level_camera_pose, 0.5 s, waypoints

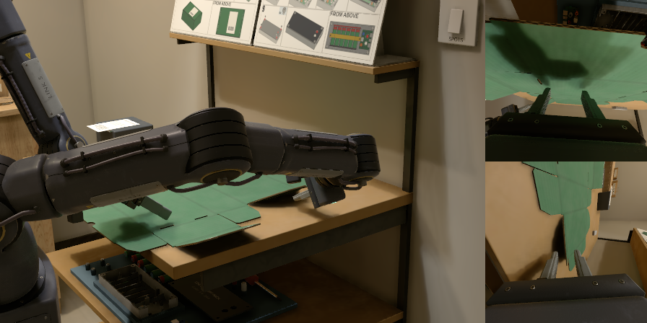R 95 458 1283, -41 49 77, -29 -87 40, 31. L -182 481 1244, 63 65 44, -57 0 82, 60. Base. Camera 1287, -1 30 95, 100 3 0
R524615571459549577471413540031 L454620561563565544443500582060 B500500500

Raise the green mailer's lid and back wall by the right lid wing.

R521618576458548577472412539024 L455623561
